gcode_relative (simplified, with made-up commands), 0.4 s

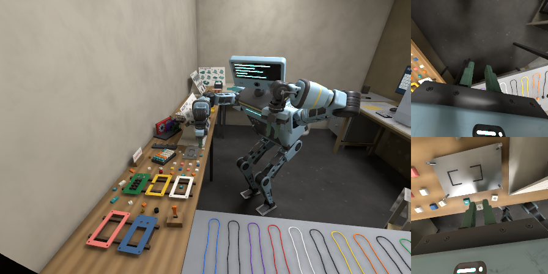R 616 4 58, 0 0 -100, -56 -83 0, 17. L 433 383 252, -1 0 -100, -34 94 0, 26. Base. Camera 1081 912 645, -43 -78 -46, -87 49 -1

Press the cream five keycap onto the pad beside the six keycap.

T1 G91 G1 X-17.2 Y-28.2 Z63.7 A-0.1 B0.3 C25.5 S0.0
